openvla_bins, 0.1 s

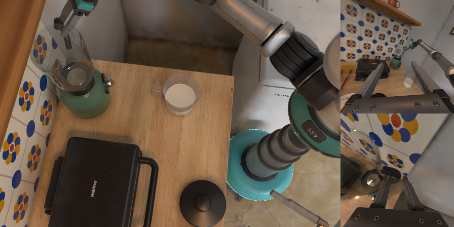R -304 -248 911, -61 44 66, -31 -90 31, 33. L 193 206 656, -82 -51 24, 50 -86 -12, 80. Camera 1072, 0 -31 -95

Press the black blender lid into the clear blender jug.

140 123 118 128 127 123 105 128 128 128 128 128 128 255
